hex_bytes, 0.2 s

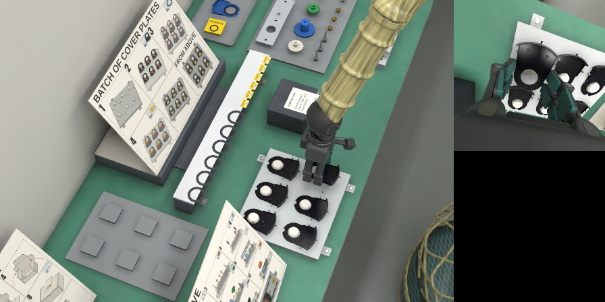R 174 1646 998, -1 100 -1, -38 -1 -92, 59. Base. Camera 1716, -3 84 54, 100 4 0

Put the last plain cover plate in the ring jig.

8088018AC80080080086A800800800
